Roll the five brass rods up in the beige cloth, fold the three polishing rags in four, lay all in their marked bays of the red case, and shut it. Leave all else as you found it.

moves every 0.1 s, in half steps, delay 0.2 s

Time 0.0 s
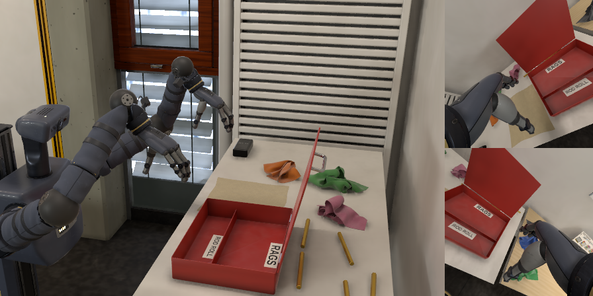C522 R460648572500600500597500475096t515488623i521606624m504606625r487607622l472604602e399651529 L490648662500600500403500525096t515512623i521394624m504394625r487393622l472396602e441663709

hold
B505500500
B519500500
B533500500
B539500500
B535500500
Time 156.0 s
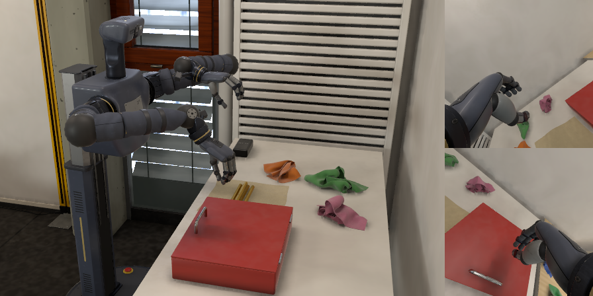C522 R499670613500600500597500474004t515538625i521557625m504557625r487557622l472559609e404620581 L506636693553582477425558533050t515486624i521421625m504420626r488420622l473418609e505623780

R536468491 L491524448499502494500
R536472491 L497518451498500497500
R528480493 L501514462
R520486495e514488508 L501510474
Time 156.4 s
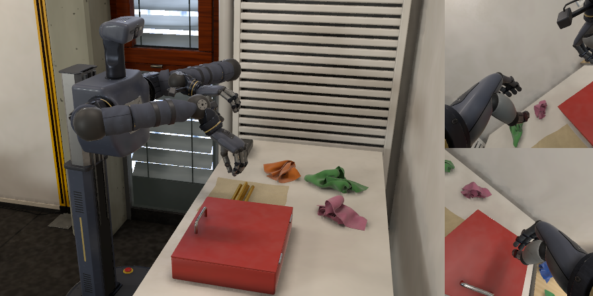C522 R508662611500600500597500474004t515538625i521557625m504557625r487557622l472559609e410617584 L503643680557578474429562533050t515486624i521421625m504420626r488420622l473418609e507624766

R511492499 L500504488
hold
hold
L500498500
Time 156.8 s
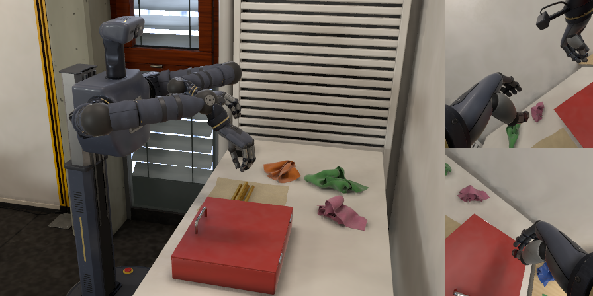C522 R513659609500600500597500474004t515538625i521557625m504557625r487557622l472559609e414615585 L504645674557578474429563532050t515486624i521421625m504420626r488420622l473418609e507625759

R498504501t500496500i500504500m500504500r500504500l500504500
R484516504t500487500i500512500m500512500r501509499l499511500
R468534509t500481500i500518500m500517500r501514500l500514500
R451552512m500515500l500511500
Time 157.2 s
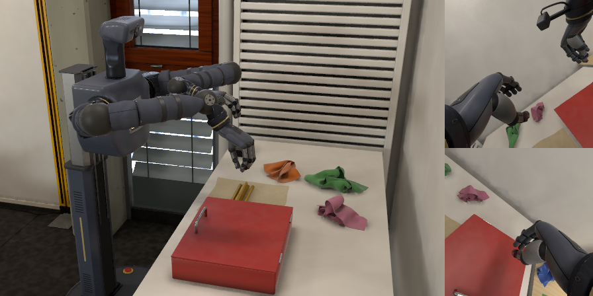C522 R512659609500600500597500474005t515537625i521557625m504557625r487558622l472560609e413615585 L504645674557578474429563532050t515486624i521421625m504420626r488420622l473418609e507625760

R439566514r500511500l501509500
R437570515
R442568515
R448564514
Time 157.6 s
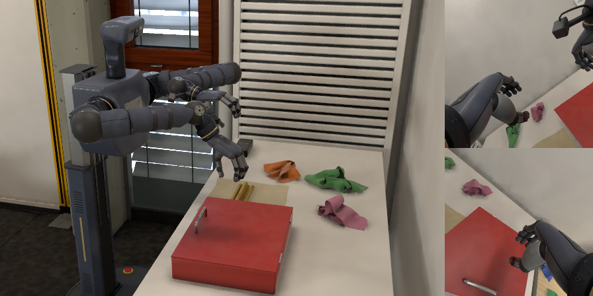C522 R503670612500600500597500474040t515519625i521574625m504575625r488572622l472574610e406620582 L504645674557578474429563532050t515486624i521421625m504420626r488420622l473418609e507625760

R451562514e470522492
R454560512e470520492
R456556511l500501500e473526493
R462554510e478522494
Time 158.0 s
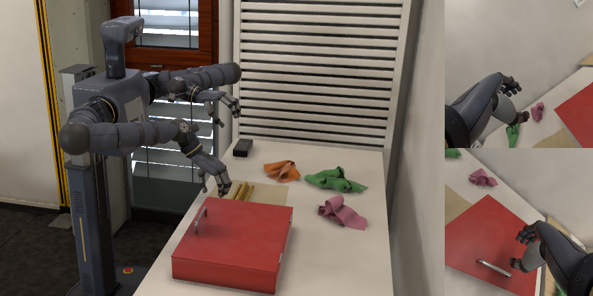C522 R491685615500600500597500474042t515518625i521575625m504576625r488576621l473577610e398626579 L504645674557578474429563532050t515486624i521421625m504420626r488420622l473418609e507625760

R470550508
R484544504
R495540503
R500536500
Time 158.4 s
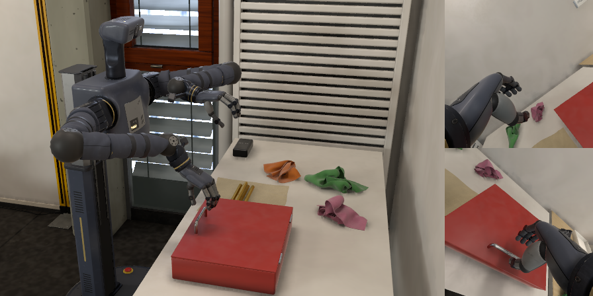C522 R482697617500600500597500474042t515518625i521575625m504576625r488576621l473578610e393631578 L504645674557578474429563532050t515486624i521421625m504420626r488420622l473418609e507626760

R500534500
R500530500
R500526500
R500520500
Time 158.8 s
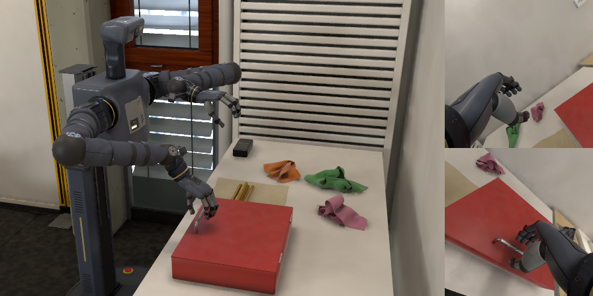C522 R482705617500600500597500474042t515518625i521575625m504576625r488576621l473578610e395634577 L504645674557578474429563532050t515486624i521421625m504420626r488420622l473418609e507625760

R500512500
hold
R500502500
R500500500
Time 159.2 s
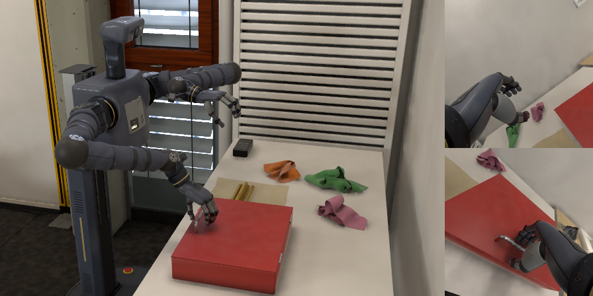C522 R482710617500600500597500474042t515518625i521575625m504576625r488576621l473578610e396636577 L504645674557578474429563532050t515486624i521421625m504420626r488420622l473418609e507626760

hold
Rt500505500i500496500m500496500r500496500l500497500
Rm500495500
Rt500505500i500496500m500495500r500495500l500497500
Rt500505500i500496500m500495500r500496500l500496500
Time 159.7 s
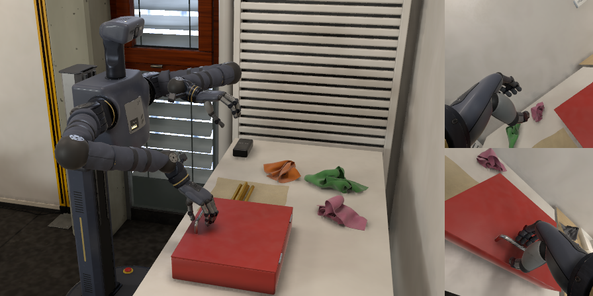C522 R482710617500600500597500474038t515520625i521573625m504574625r488574621l473577610e396636577 L504645674557578474429563532050t515486624i521421625m504420626r488420622l473418609e507626760

Rt500504500i500496500m500495500r500496500l500496500
Rt500504500i500496500m500495500r500496500l500496500
Rt500505500i500496500m500495500r500496500l500496500
Rt500505500i500496500m500495500r500496500l500495500
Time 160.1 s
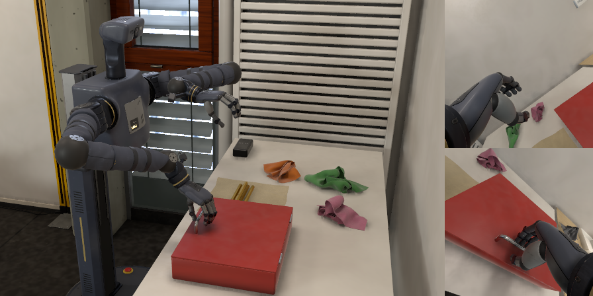C522 R482710617500600500597500474027t515526625i521568625m504567625r488569621l472572610e396636577 L504645674557578474429563532050t515486624i521421625m504420626r488420622l473418609e507626760

Rt500505500i500496500m500495500r500496500l500495500
Rt500505500i500496500m500495500r500496500l500494500
Rt500505500i500495500m500495500r500496500l500494500
Rt500505500i500495500m500495500r500496500l500494500
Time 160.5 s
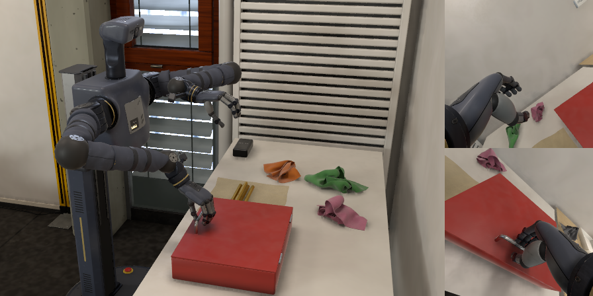C522 R482710617500600500597500474016t515531625i521563625m504561625r488564621l472567610e396636577 L504645674557578474429563532050t515486624i521421625m504420626r488420622l473418609e507626760

Rt500505500i500495500m500495500r500496500l500494500
Rt500505500i500495500m500494500r500496500l500494500
Rt499505500i500495500m500494500r500496500l500494500
Rt499505500i500495500r500496500l500495500
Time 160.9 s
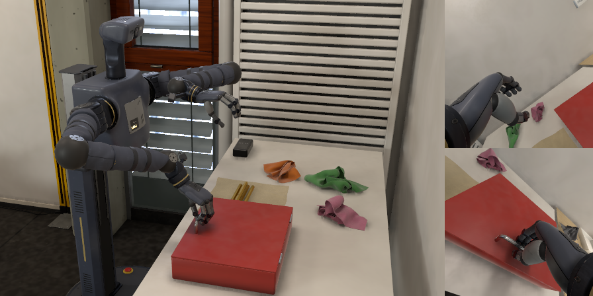C522 R482710617500600500597500474004t516537625i521558625m504555626r488559621l472559610e396636577 L504645674557578474429563532050t515486624i521421625m504420626r488420622l473418609e507626760

Ri500496500m500499500r500495500l501498499
Rt501513495i500494497m500496498r500491500l501497499
Rt504528486i499486493m501492495l501496499
R498500501500500500500t506540475i498480489m501489493l501496499
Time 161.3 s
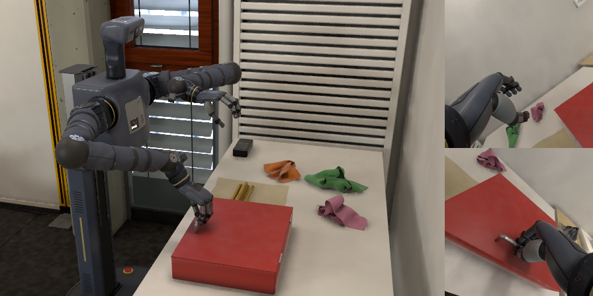C522 R482710617500600500597500474000t515541625i521553626m504551626r488554622l472556610e396636577 L504645674557578474429563532050t515486624i521421625m504420626r488420622l473418609e507626760

Rt506539476m501490494
Rt506537477l502495498
hold
hold
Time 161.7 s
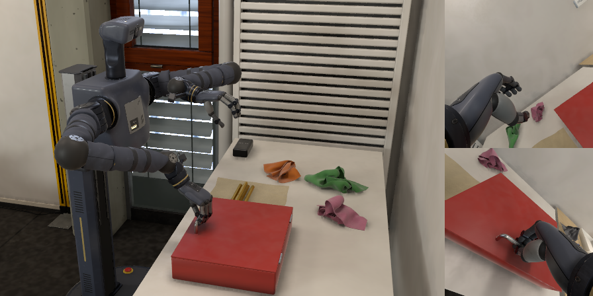C522 R481710618500600500597500475000t515546623i522551624m505548624r488547622l472557610e396636577 L504645674557578474429563532050t515486624i521421625m504420626r488420622l473418609e507626760

R503494498l501496499
R504492500
R504488500
R504486500
R504486500
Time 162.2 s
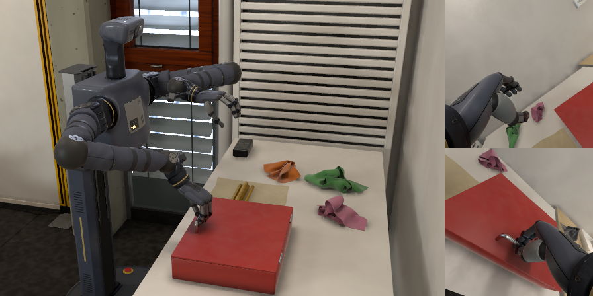C522 R481710617500600500597500475000t515546623i522551624m506548624r488547621l472557610e395636577 L504645674557578474429563532050t515486624i521421625m504420626r488420622l473418609e507626760

R504488500l501495498
R504486500
R504486500
R504488500
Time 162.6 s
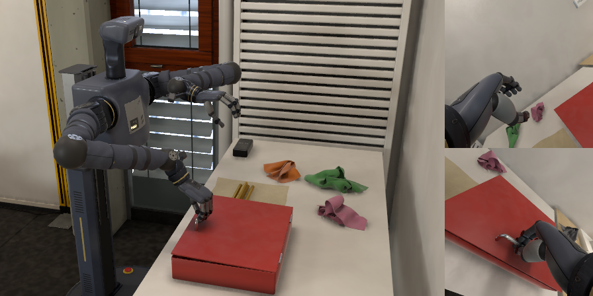C522 R482708617500600500597500475000t515546623i522551625m506548624r488547622l472557610e395635577 L504645674557578474429563532050t515486624i521421625m504420626r488420622l473418609e507626760

R504490500
hold
hold
hold
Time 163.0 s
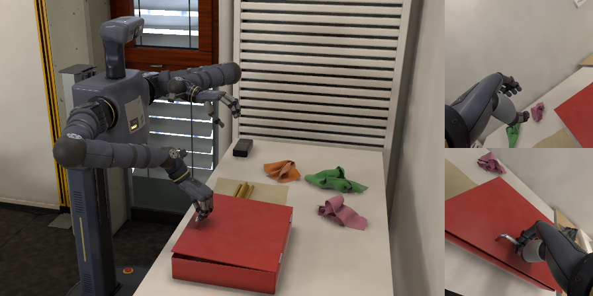C522 R482706617500600500597500475000t515546623i522551625m506548624r488547622l471556610e395635577 L504645674557578474429563532050t515486624i521421625m504420626r488420622l473418609e507626760

R504486500
R506474499
R511462499
R514454497e504474502
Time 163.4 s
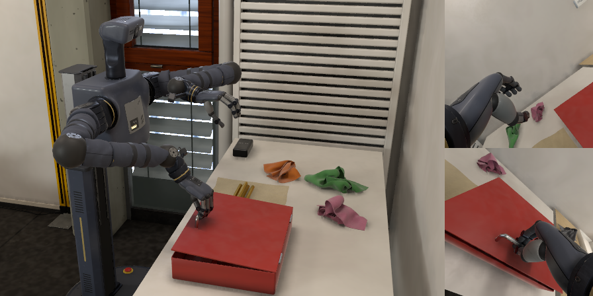C522 R482704617500600500597500475000t515546623i522552625m506548624r488547622l471556610e395634577 L504645674557578474429563532050t515486624i521421625m504420626r488420622l473418609e507626760

R519448496e509474504
R520448495e505480501
R520452495e512480505
R522452494
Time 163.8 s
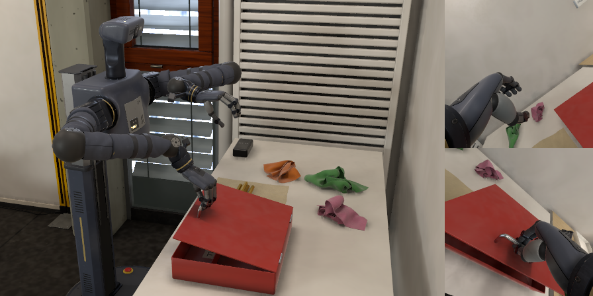C522 R485695617500600500597500475000t515546623i522552625m506548624r488547622l471556610e395630578 L504645674557578474429563532050t515486624i521421625m504420626r488420622l473418609e507625760

R525452495
R525454495
R520462495
R514474497
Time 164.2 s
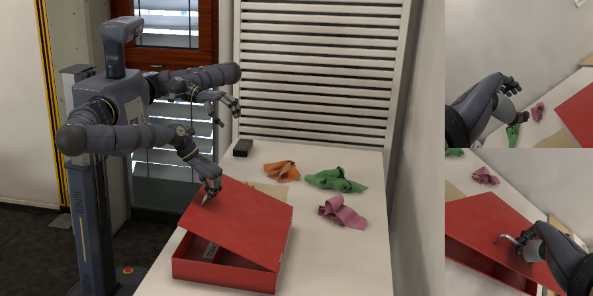C522 R490685615500600500597500475000t515547623i522552625m506548624r488547622l471556610e397627579 L504645674557578474429563532050t515486624i521421625m504420626r488420622l473418609e507625760

R508482498
hold
hold
hold
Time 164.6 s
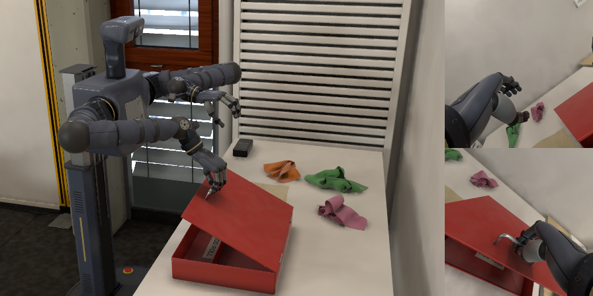C522 R492680615500600501597500475000t515547623i522552625m506549624r488547622l471557610e399624579 L504645674557578474429563532050t515486624i521421625m504420626r488420622l473418609e507625760

R504490500
R512480498
R520468495
R527462494
R530460492
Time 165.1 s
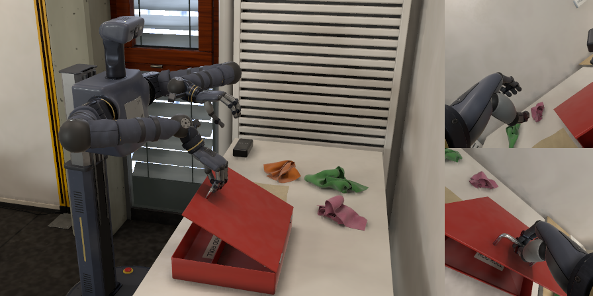C522 R494679614500600501597500475000t515547623i522552625m506549624r488547622l471556610e400624580 L504645674557578474429563532050t515486624i521421625m504420626r488420622l473418609e507625760

R530460492497502499500
R531462494 L498500501
R533462493e526478513
R534464492e526478513
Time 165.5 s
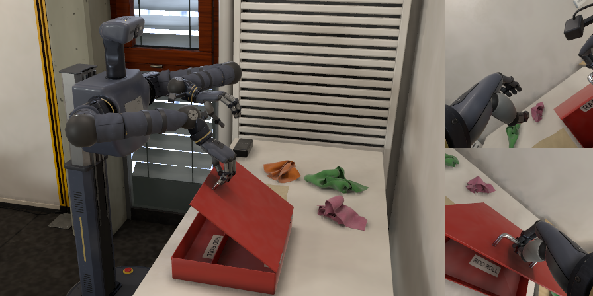C522 R500671612500600500597500475000t515547623i522552625m506549624r488547622l472557610e404620581 L504645674557578474429563532050t515486624i521421625m504420626r488420622l473418609e507625760

R533466493e526482513
R527472494e522486510
R519478496e516490507
R508486498e509496504
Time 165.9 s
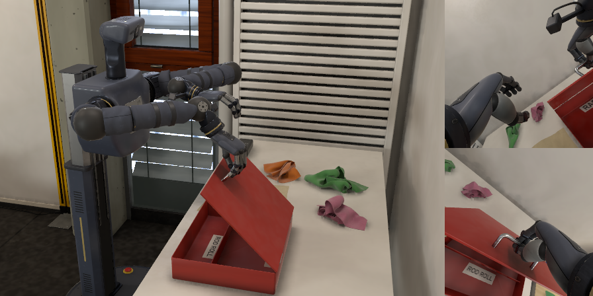C522 R508664611500600500597500475000t515547623i522552625m506549624r488547622l471557610e410617584 L504645674557578474429563532050t515486624i521421625m504420626r488420622l473418609e507626760

Re504498502
R498492501
R498492501
Rr501495497 L499500498
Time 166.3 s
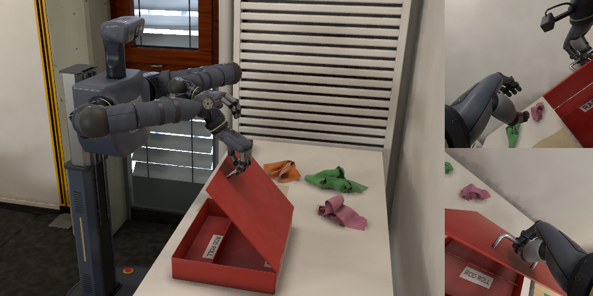C522 R511662610500600500597500475000t515547623i522552625m506549624r488548622l471557610e412616584 L504645674557578474429563532050t515486624i521421625m504420626r488420622l473418609e507626760

L495502482
L490508462
Rr500497499 L489514440499500498500
Rr500498499 L490520425e490508430
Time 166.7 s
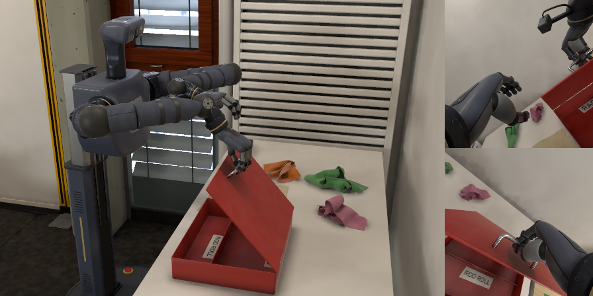C522 R511662610500600500597500475000t515547623i522552625m506549624r488546620l471557610e412616585 L504646671557578474429563532050t515486624i521421625m504420626r488420622l473418609e507626758

L492522429e487504436
Rr501497499 L496522440
L502520460
L508520477
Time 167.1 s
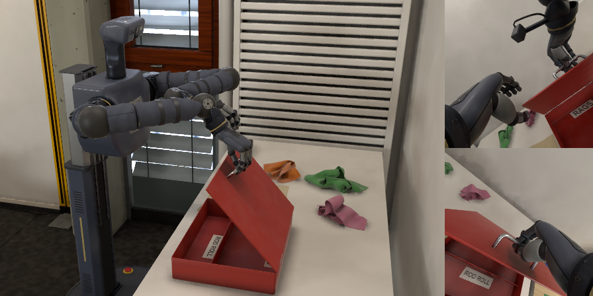C522 R511662610500600500597500475000t515547623i522552625m506549624r488546620l471557610e412616585 L502650656557578474429563532050t515486624i521421625m504420626r488420622l473418609e504627744

L512520489
L516522496
L518524499
L520522498
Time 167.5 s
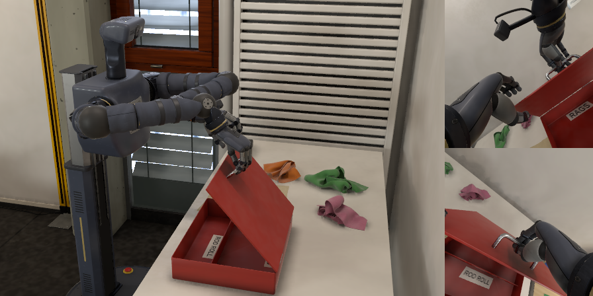C522 R511662610500600500597500475000t515547623i522552625m506549624r488546621l471557610e412616585 L505655650558578474429563532050t515486624i521421625m504420626r488420622l473418609e503630739

L520522495
L520522495e503510505
L517518497e502506503
L511512499e501506502
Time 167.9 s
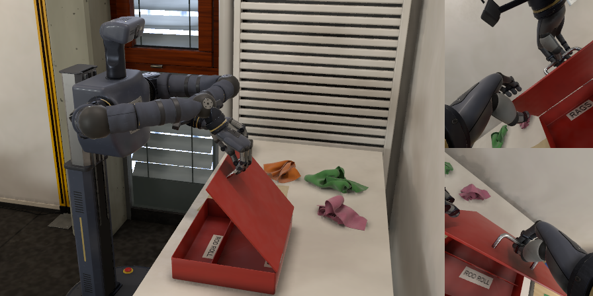C522 R511662610500600500597500475000t515547623i522552625m506549624r488546621l471557610e412616585 L510661649557578474429563532050t515486624i521421625m504420626r488420622l473418609e504634740

L503506501e501504502
Le500502500
hold
hold
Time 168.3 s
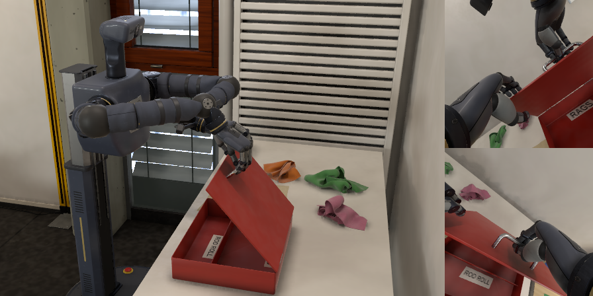C522 R511662610500600500597500475000t515547623i522552625m506549624r488546621l471557610e412616584 L512663648557578474429563532050t515486624i521421625m504420626r488420622l473418609e504635741

L498498501
hold
Lt500491500i500508500m500509500r500508500l500509500
Lt500488500i500512500m500512500r500512500l500513500
Lt500488500i500512500m500513500r500512500l500512500
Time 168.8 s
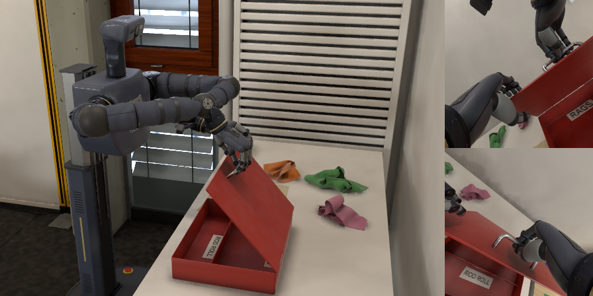C522 R511662610500600500597500475000t515547623i522552625m506549624r488546621l471557610e412615584 L512663648557578474429563532050t515486624i521421625m504420626r488420622l473418609e504635741

Lt500489500i500512500m500511500r500512500l500511500
Lt500497500i500505500m500506500r500505500l500505500
Lt500496500i500505500m500504500r500505500l500504500
Lt500497499m500502499
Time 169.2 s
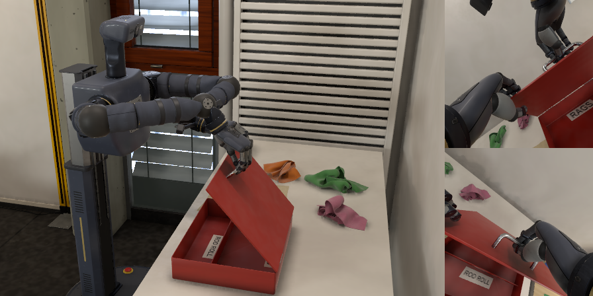C522 R511662610500600500597500475000t515547623i522552625m506549624r488546621l471557610e412615584 L512663648557578474429563532021t515472625i521436625m504436626r488435622l473434609e504635741

Lt501485496i500508498m500505498
Lt500496499i500502499m500502499
Lt501488496i500507498m500504499r500505500l500504500
Lt499506502i500498501m500498501r500500499l500501500
Lr500499500l500499500
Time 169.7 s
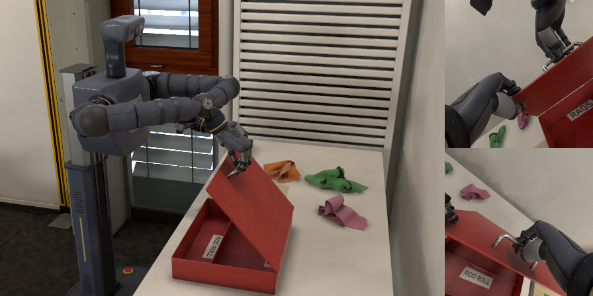C522 R511662610500600500597500475000t515547623i522552625m506549624r488546621l471557610e412615584 L512663648557578474429563532006t516462622i521440625m504441624r488438622l472436609e504635741

Li500497501l500498500
hold
Li500500499
Li500501500
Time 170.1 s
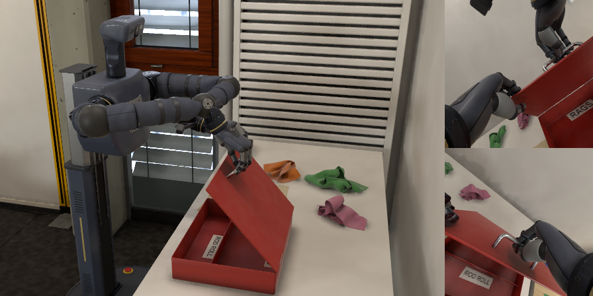C522 R511662610500600500597500475000t515547623i522552625m506549624r488546621l471557610e412615584 L512663648557578474429563532014t515467624i521438626m504439625r488438622l472436609e504635741

hold
hold
L497498502
L495496503
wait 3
R497498502500500500500t505530481i498483491m499492495r500499499l501497499 Li500500499
Rt502510494i499496497m499502499r499507501l500503500
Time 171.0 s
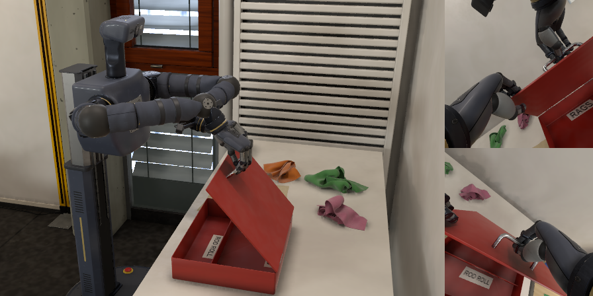C522 R511662610500600500597500475000t515547623i522552625m506549624r488546621l471557610e412615584 L512663648557578474429563532014t515468624i521439626m504439625r488438622l472436609e504635741

Rt500486501i500511500m499512501r499516501l500512500
Rt500477503i501514501m499517502r499523503l500512500
R500498500498502501500t500479502i500514501m499513501r500514500
Rt500485501m499511501r500509499l501506499
